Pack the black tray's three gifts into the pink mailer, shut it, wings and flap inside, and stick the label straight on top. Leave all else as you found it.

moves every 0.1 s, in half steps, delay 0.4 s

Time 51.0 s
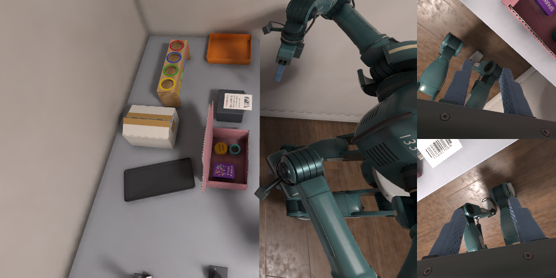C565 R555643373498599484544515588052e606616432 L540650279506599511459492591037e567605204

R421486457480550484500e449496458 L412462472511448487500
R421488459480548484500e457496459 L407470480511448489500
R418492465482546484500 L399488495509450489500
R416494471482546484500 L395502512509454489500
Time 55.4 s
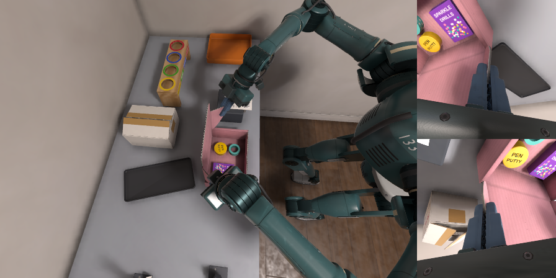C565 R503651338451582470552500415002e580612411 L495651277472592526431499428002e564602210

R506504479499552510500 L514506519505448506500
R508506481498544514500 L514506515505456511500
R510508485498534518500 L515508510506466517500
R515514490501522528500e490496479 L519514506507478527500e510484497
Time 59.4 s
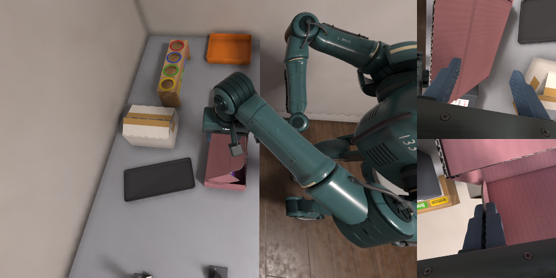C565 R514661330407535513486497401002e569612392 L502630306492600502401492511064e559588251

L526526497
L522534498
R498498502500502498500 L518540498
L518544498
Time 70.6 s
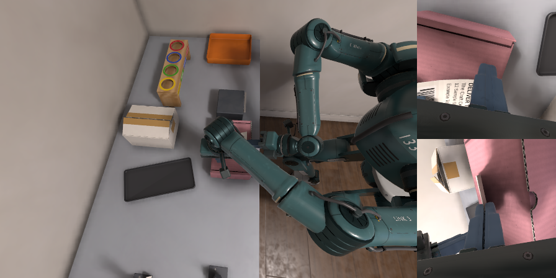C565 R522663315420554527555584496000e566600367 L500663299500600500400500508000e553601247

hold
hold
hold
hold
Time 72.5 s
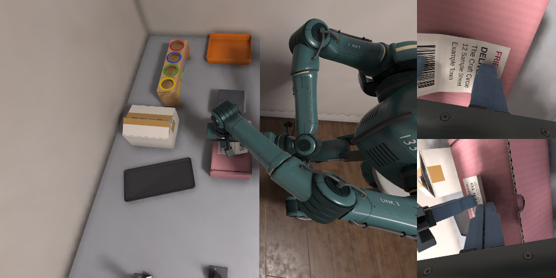C565 R523666315425560526561579495000e566602369 L503671316500600500400500508000e553607260

R506496497
R513488494
R530476499
R548464511
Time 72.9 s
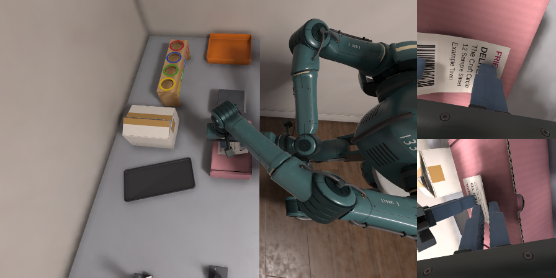C565 R523666315425560526561579495009e566602369 L503671316500600500400500508000e553607260

R557456538500500498540
R556454570500500498540
R546456599500500500540 L502502500
R529464613500502500532 L504492500
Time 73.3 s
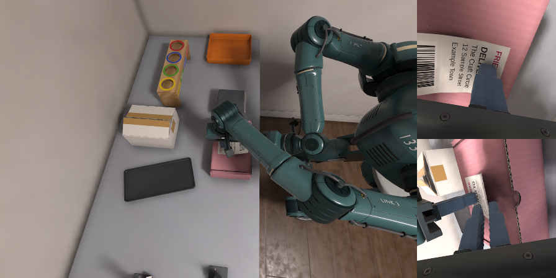C565 R528662314425560526561579495009e566600369 L503671316500600500400500508000e553607260

R517470611 L522488498
R512478587e556490588 L550490496e504464467
R506486556 L554500494
R503496524 L532512494
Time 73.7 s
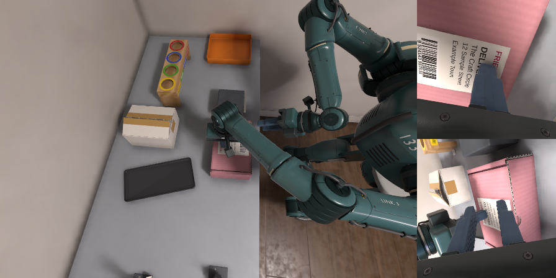C565 R538652331424560525561579496032e572593383 L503671316500600500400500508000e553607260

L510518499
L502514500
R500500500 L500508500
hold
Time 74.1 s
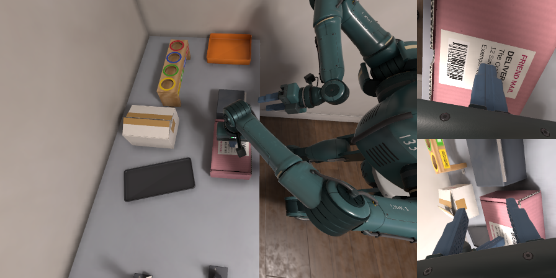C565 R540648347425560526562579495050e583590403 L512670316500600500400500508000e553601255

L502502500
L504492500
L522486498
L548488497
L554502496
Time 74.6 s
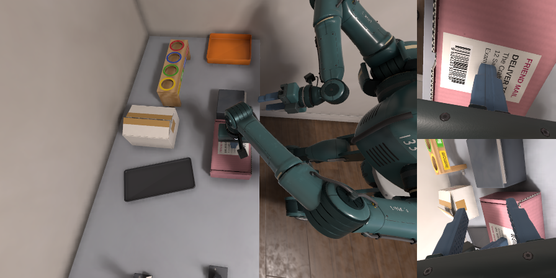C565 R540648347425561526562579495050e583590403 L513671316500600500400500508000e553601254

L532514496
L512518499
L502514500
L500510500
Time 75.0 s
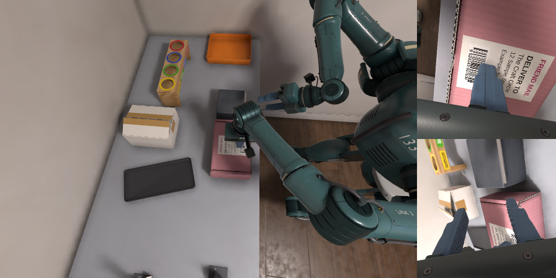C565 R540648347425561526562579495050e583590403 L520670315500600500400500508000e554599251

hold
hold
hold
L500488500
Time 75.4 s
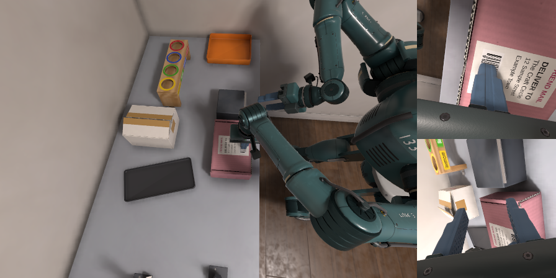C565 R540648347425561526562579495050e583590403 L522672315500600500400500508000e554598249

L502464496498500500540
L504438479500500500540
L509428457500500500540
L513430436500500500540e525456437
L515436424500500500535e530458428
L515440418
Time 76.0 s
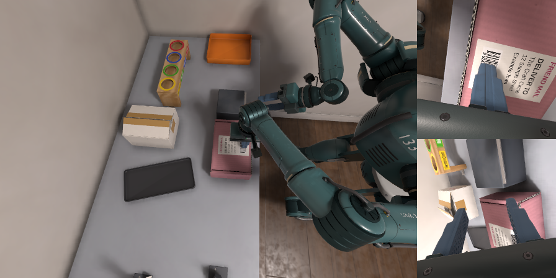C565 R540649347425561526562579495050e583591403 L523667314500600500400500508002e555597249

L515444418
L512454432
L511466452
L505482475
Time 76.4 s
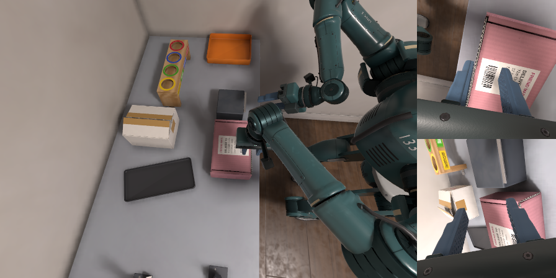C565 R540648347425561526562579495050e583590403 L525652300500600500400500508038e560588236

hold
hold
hold
hold
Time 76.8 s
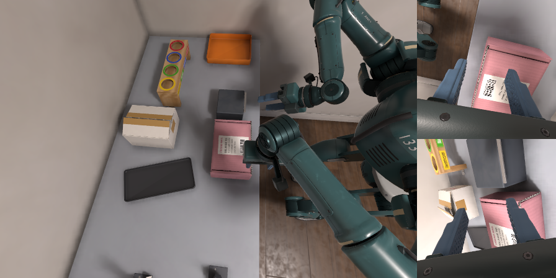C565 R540648347425561526562579495050e583590403 L528643287500600501400500508051e566585223

hold
hold
hold
hold
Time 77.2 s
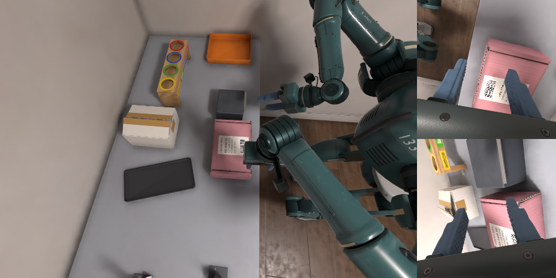C565 R540648347425561526562579495050e583590403 L528643287500600500400500508051e566584222

hold
hold
hold
hold
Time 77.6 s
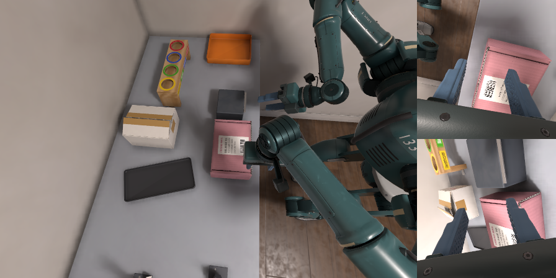C565 R540648347425561526562579495050e583590403 L528643287500600500400500508051e566584222

hold
hold
hold
hold
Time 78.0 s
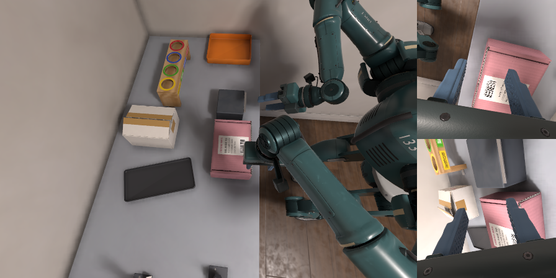C565 R540648347425561526562579495050e583590403 L528643287500600500400500508051e566584222

done
